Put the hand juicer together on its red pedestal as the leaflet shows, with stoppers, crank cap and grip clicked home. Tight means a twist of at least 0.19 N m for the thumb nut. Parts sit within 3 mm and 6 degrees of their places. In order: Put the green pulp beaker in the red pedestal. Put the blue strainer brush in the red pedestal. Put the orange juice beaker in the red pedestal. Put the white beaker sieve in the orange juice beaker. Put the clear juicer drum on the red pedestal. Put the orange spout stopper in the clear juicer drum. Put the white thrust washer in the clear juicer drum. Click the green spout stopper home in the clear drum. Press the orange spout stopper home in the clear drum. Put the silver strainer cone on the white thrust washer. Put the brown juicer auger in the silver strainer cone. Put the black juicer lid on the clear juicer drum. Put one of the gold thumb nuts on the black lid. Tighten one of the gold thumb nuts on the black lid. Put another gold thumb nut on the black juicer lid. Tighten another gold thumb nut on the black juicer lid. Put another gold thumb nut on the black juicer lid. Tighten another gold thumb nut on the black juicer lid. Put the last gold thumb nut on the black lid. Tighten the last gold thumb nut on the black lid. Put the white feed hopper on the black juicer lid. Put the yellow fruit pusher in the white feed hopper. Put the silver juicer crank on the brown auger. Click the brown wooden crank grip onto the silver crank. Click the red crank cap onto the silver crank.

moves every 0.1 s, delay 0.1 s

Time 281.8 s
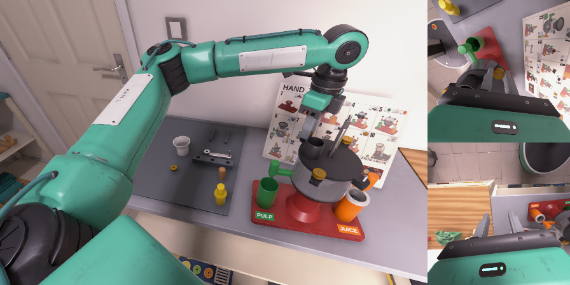C540 R650555268500600499401500512042e646533181 L564579352501600499585499553025e472541365 E536540

L499500499500558500500
L498499499500558500500
L498499500500559500500e502507501
L498500500500559500500
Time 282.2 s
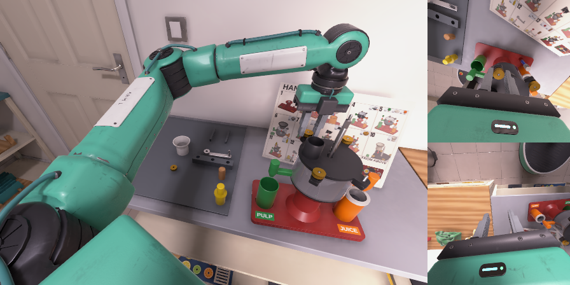C540 R650554268500600499401500512042e646533181 L564579352501600499598499479026e472543365 E536540

L498500499500559500500e503504500
L498500499500559500500
L498499500500555500500
L499499500500533500500
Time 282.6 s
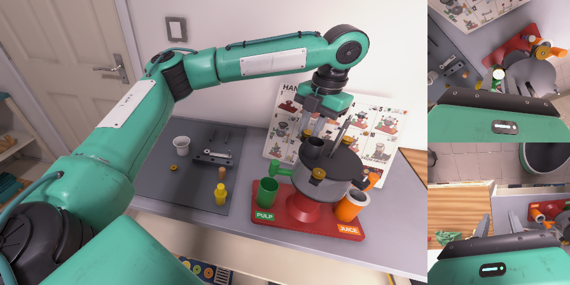C540 R650554268500600499401500512042e646533181 L564579351501600499546499411026e473545365 E536540

L499499500500512499500
hold
hold
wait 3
L498499500500500500519
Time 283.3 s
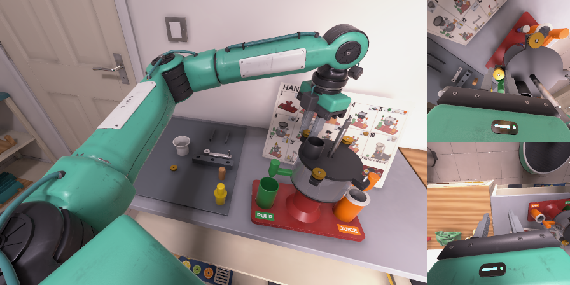C540 R650554268500600499401500512042e646533181 L564579351502600500528499404025e473546365 E536540

hold
hold
hold
L499497499500496500500
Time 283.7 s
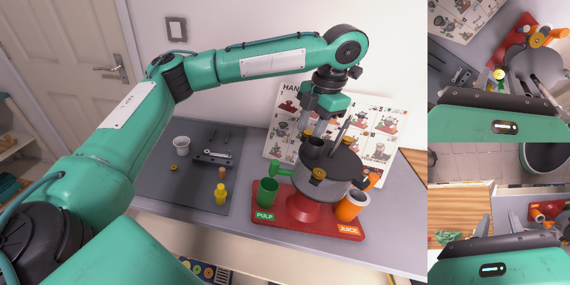C540 R650554268500600499401500512042e646533181 L564579352502600500528499404044e473546365 E536540

L498492499500489500500
L493484501500486500500e496488499
L483477504500488500500e485477499
L469485506500492500500e470482502
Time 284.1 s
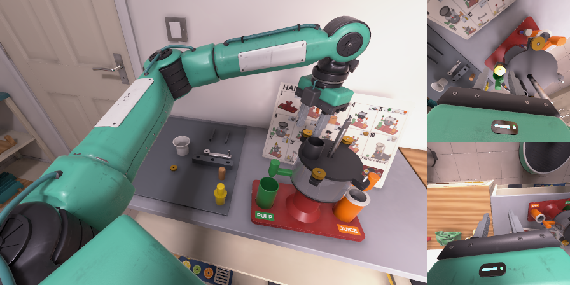C540 R650555268500600499401500512042e646533181 L561573352501600500544499410044e470540365 E536540

L455506508e457501506
L447521511500499500500e449514507
L445526512500498500500e447517504
L450524510500489500500
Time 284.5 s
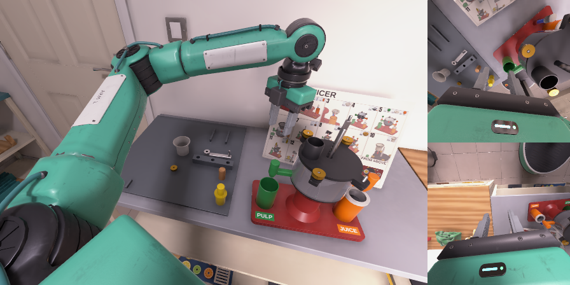C540 R650555268500600499401500512042e646533181 L540580357502600500548499412044e448543367 E536540

L453523509500473501500
L456521508500462501500
L457521508500458500500
L458520508500458500500e458507490
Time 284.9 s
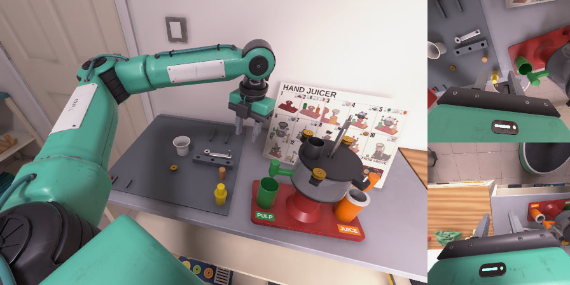C540 R650554268500600499401500512042e646533181 L523589361501600500580499440044e432548367 E536540

L457520508500457501500
L457520508500457501500
L458520508500458500500
L458520508500458500500
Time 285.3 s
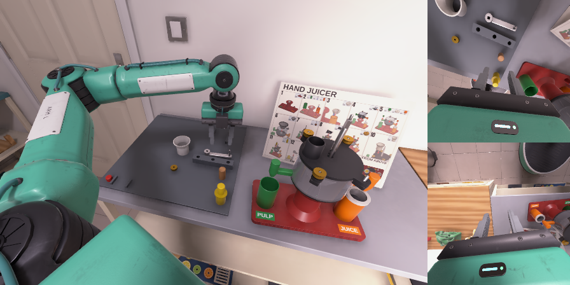C540 R650554268500600499401500512042e646533181 L502599366501600500599499511044e409553359 E536540

L458520508500457500500
L458520507500457500500
L458520508500457500500
L459520508500458500500
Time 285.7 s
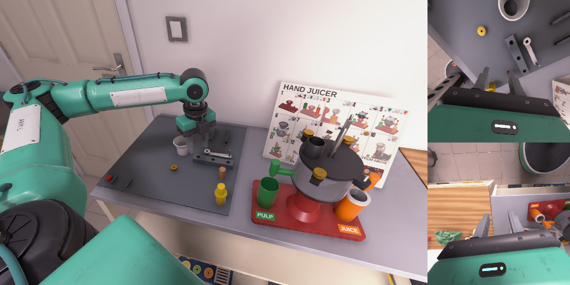C540 R650554268500600499401500512042e646533181 L486607370501600500577499563044e396557352 E536540

L459520508500458500500
L461521507500459500500
L466524506500460500500
L475525504500466500500
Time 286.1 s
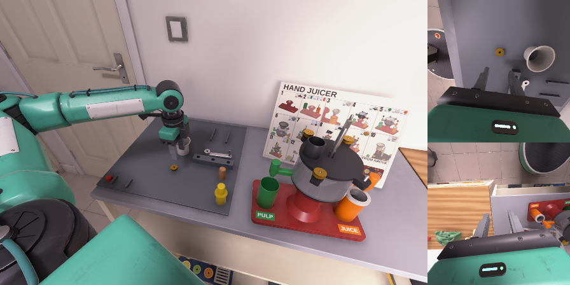C540 R650554268500600499401500512042e647533182 L469617374502600500523500597044e382560341 E536540

L486523502501475501500
L494519501501485501500
L499513500500494500500
L500509499
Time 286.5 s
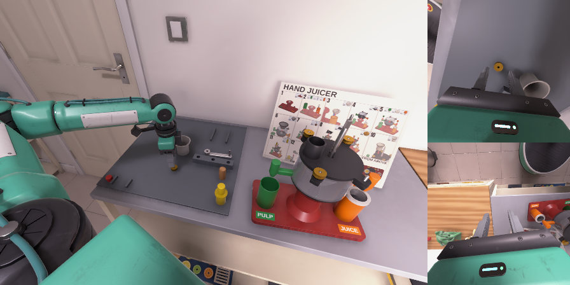C540 R650554268500600499401500512042e647533182 L463627375501600500490500600044e378561337 E536540

L500505499
L500502499
hold
hold
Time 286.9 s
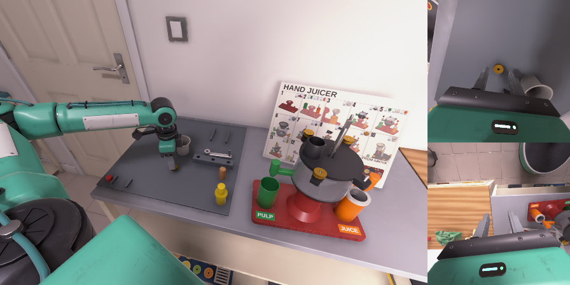C540 R650554268500600499401501512042e647533182 L463629375501600500490500599044e378561337 E536540

hold
hold
L501499499
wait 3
L500508499
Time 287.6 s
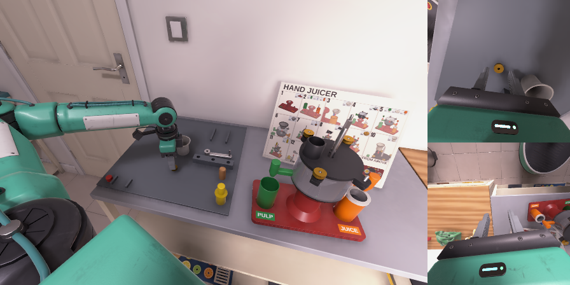C540 R650554268500600499401501512042e647533182 L463629375501600500490500599044e378561337 E536540

L501515499
L501515499
L500511499
L499507499
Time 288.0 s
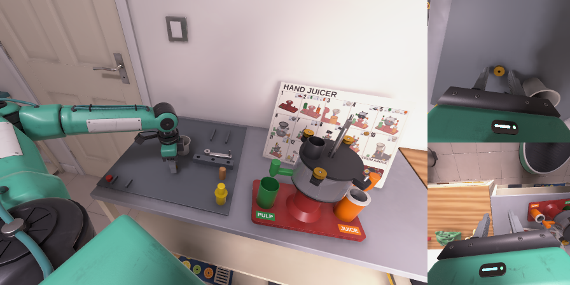C540 R650554268500600499401501512042e647533182 L464635375501600500490500599044e379562338 E536540

L499504499
hold
L500500499
hold
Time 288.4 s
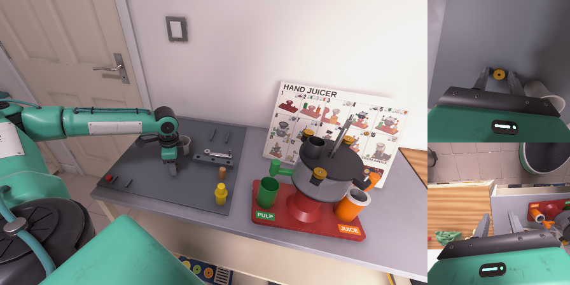C540 R650554268500600499401501512042e647533182 L464637375501600500490500599044e379562339 E536540

hold
L500499499501500500472
hold
hold
hold
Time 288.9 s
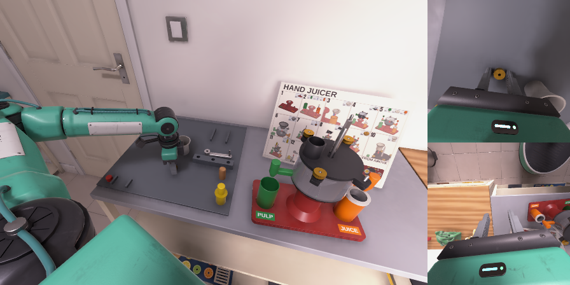C540 R650554268500600499401501512042e647533182 L464637375501600501490499599025e379562339 E536540

L500497500
L499488500
L500476499
L502461497
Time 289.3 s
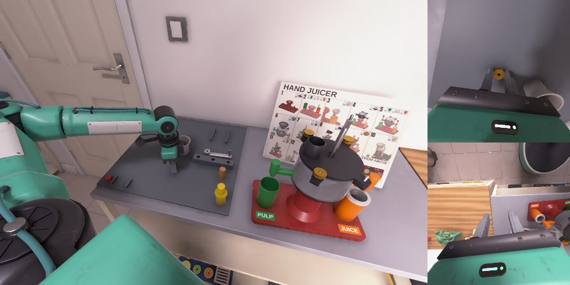C540 R650554268500600499401501512042e647533181 L464635375501600501490499599025e379562338 E536540

L506451495
L521452488e511493513
Re500498501 L536459481e523491523
L546464477
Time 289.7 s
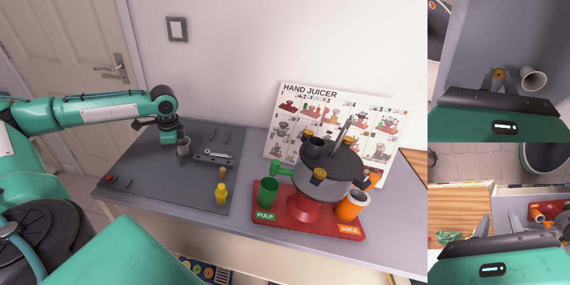C540 R650555268500600499401501512042e647533182 L471615371502600501490499599025e383560342 E536540

L548468475
L549470474
L549470474500499499500
L549470474500492499500e550485528
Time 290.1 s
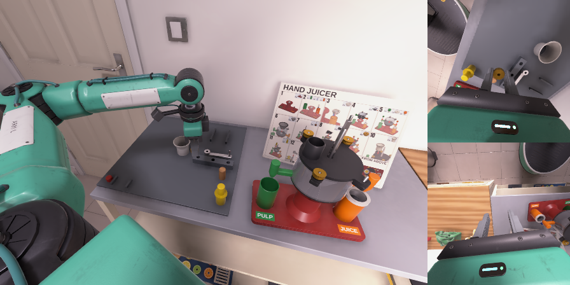C540 R650554268500600499401501512042e646533181 L489602362501600501490499599025e396556352 E536540

L549471474500485500500e552480525
L549470475500482500500
L548470475500481500500
L549470474500480499500
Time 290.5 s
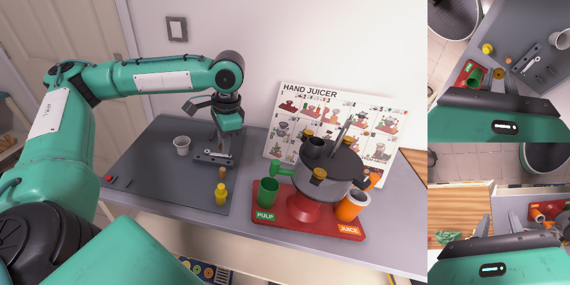C540 R650554268500600499401500512042e646533181 L510589350501600501471499596025e419548363 E536540

L549470474500480499500
L548470474500480499500e557474503
L547471475500480499500e554473498
L548471475500480499500e555473493
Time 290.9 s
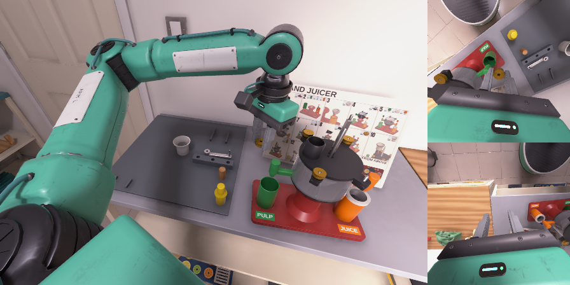C540 R650554268500600499401500512042e646533181 L532576338501600501444500583025e445538366 E536540

L549470474499480499500e555474489
L548469474499480499500e553475485
L547471475500480499500e551476481
L549473475500480499500e552477477
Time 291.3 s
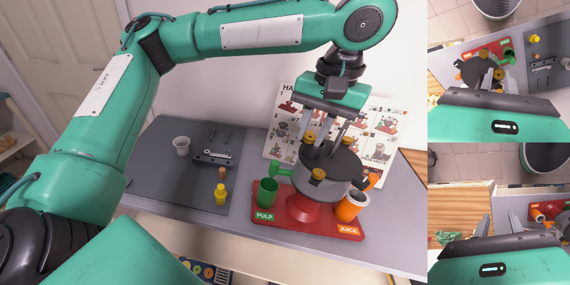C540 R650555268500600499401500512042e646533181 L554563326500600499421501562025e468526361 E536540

L548479475500480499500e549481475
L542502478500481499500
L533526483500483499500
L518536492500487498500
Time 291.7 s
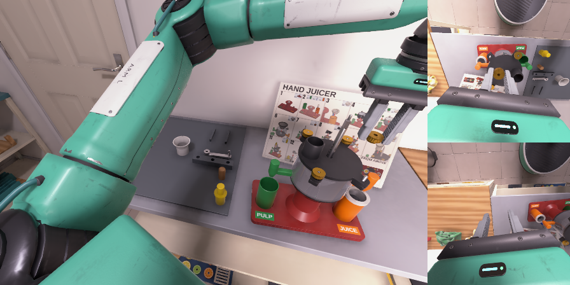C540 R650554268500600499401500512042e646533182 L577558314500600499405500532025e493519350 E536540

L504533498500492498500
L498524500
L497515500500499500500
L498509500
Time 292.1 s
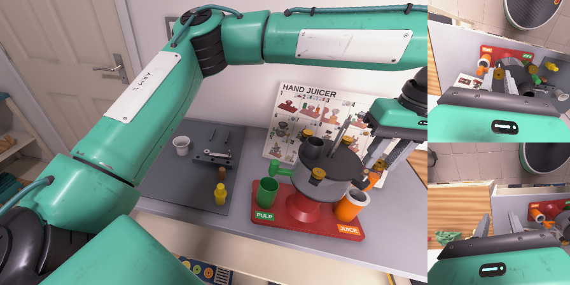C540 R650554268500600499401501512042e646533181 L580571313502600499402502522025e494524351 E536540

L499505500e501501500
L499502500
hold
hold
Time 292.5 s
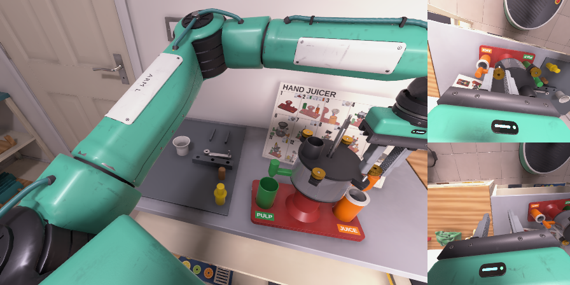C540 R650554268500600499401500512042e646533181 L580573313501600499402501521025e494524351 E536540

hold
L498499500
L497499500
L497499500
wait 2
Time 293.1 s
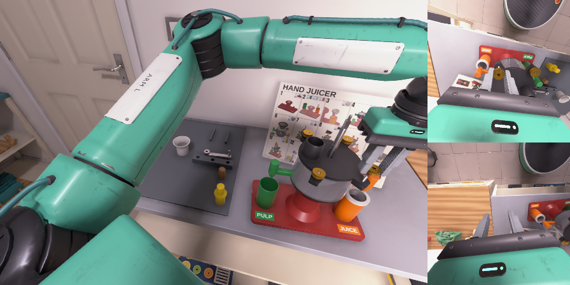C540 R650554268500600499401500512042e646533181 L580573313501600499402501521025e494524352 E536540

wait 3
L499502500
L499505501
L499505501
L498503500500496499500
L498503499500476499500
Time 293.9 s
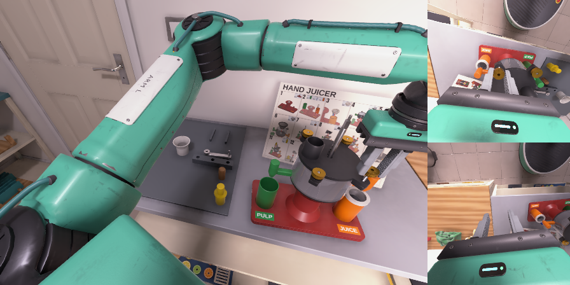C540 R650554268500600499401500512042e646533181 L580575313501600499402502521025e494525352 E536540

L498503500499455500500e499491497
L498503500499445500500
L498502500500447500500
L498502499500468500500
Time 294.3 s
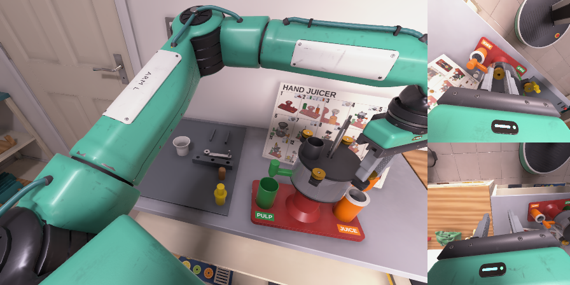C540 R650555268500600499401500512042e646533181 L580577313502600499407501464025e493522351 E536540

hold
L499499500
L499498500500500500500
L498499500500501500500
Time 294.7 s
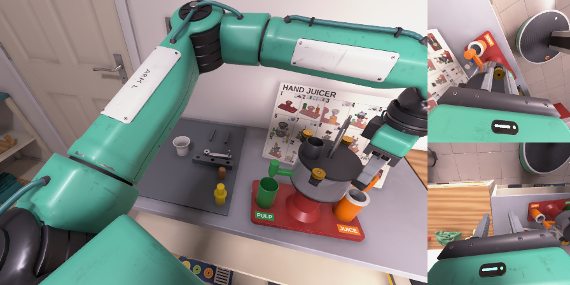C540 R650555268500600499401500512042e646533181 L580578313502600499420501440025e493520351 E536540

L498501500500509500500e501502500
L499503500500521500500
L499503499500535499500
L499503499500547499500e503514505
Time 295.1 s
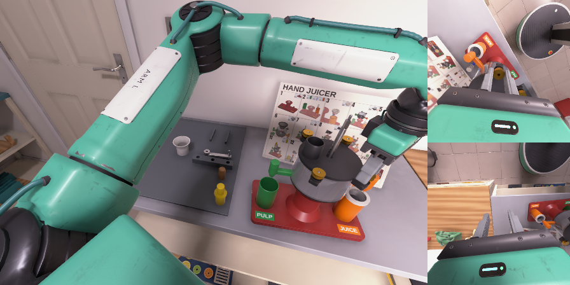C540 R650554268500600499401500512042e646533182 L580578313501600499409501459025e493523352 E536540

L499501500500553500500
L499500500501554500500
L499500499501554500500
L499500499500554500500e504514503
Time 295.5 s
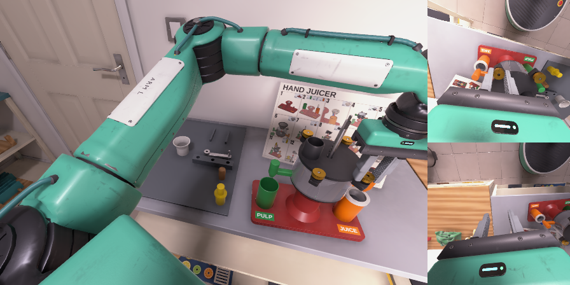C540 R650555268500600499401500512042e646533181 L580579313502600499407502537025e494529353 E536540

L499500499500554500500
L499500499500555500500e503511502
L498500499500554500500
L498500499500554500500
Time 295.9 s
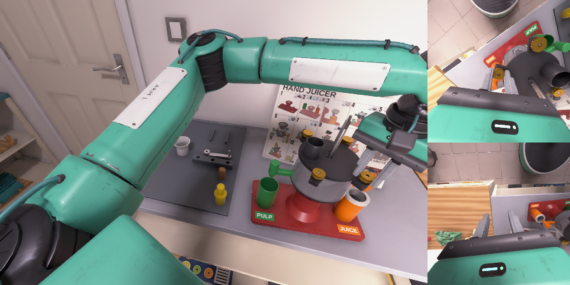C540 R650555268500600499401500512042e646533181 L580579313502600499456502590025e495533354 E536540

L498500499500555500500e502511502
L498500499500555500500
L498500500501554500500
L498500500500554499500e503510501
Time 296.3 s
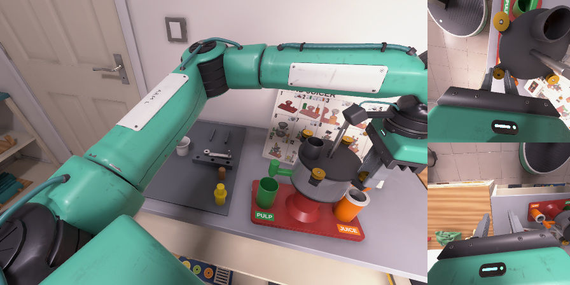C540 R650555268500600499401500512042e646533181 L580579313501600499537501593025e496537355 E536540

L498500500500554499500
L498500500501554500500
L499500500501554500500e503508500
L499500500501555500500
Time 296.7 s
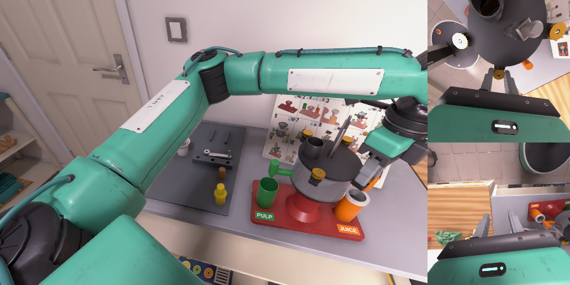C540 R650555268500600499401500512042e646533181 L580579313502600499593499536025e497542356 E536540

L499500500501554500500
L499500500500554499500e501508501
L498500500500554499500e498493500
L498499500500555500500e499492499
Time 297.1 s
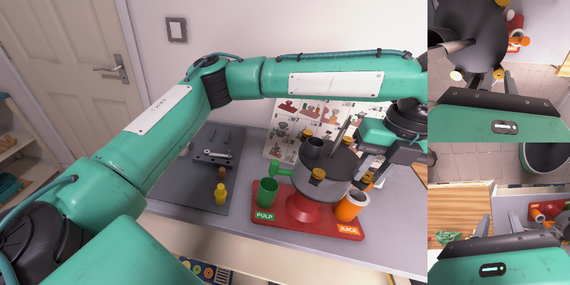C540 R650555268500600499401500512042e646533182 L580579313502600499589498455025e498545356 E536540

L498499500500554500500
L499499500500554500500e502506500
L499499500501555499500
L499499500501551499500
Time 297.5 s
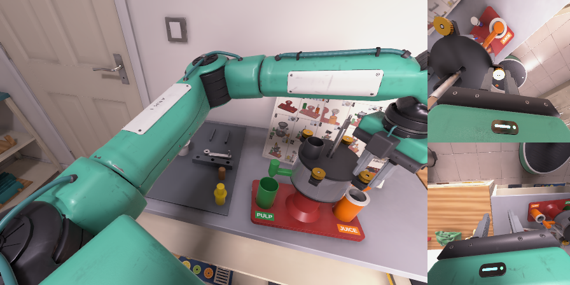C540 R650555268500600499401500512042e646533181 L579579313501600499527498404024e497544356 E536540

L498499500500531500500
hold
hold
hold
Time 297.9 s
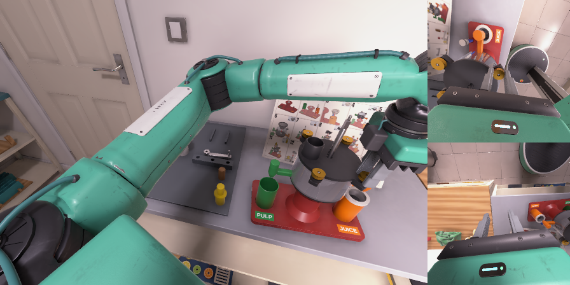C540 R650555268500600499401500512042e646533181 L579579313502600499479499402024e498546356 E536540

L499499500500497500511
L499499500500491500500e501497499
L498499500500473500500
L498499500500454500500e500494499
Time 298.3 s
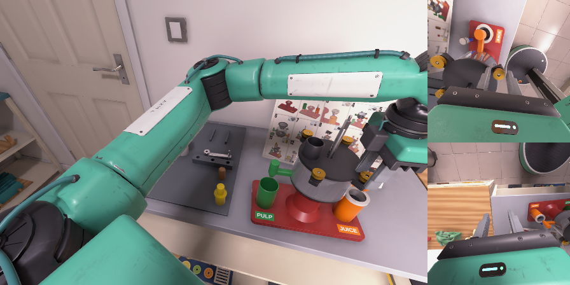C540 R650555268500600499401500512042e646533181 L580579313502600499485499401035e498545356 E536540

L498499499500446500500
L499499499500445500500e499492499
L499499500500445499500
L498499500500444500500e498492499
